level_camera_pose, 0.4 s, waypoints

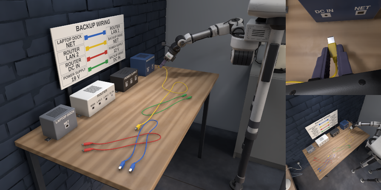R 128 515 1573, -56 82 15, 28 2 96, 14. Base. Camera 597, 0 43 90, 100 1 0
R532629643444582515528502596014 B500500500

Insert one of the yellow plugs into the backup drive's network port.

R531634663448582525543500590008
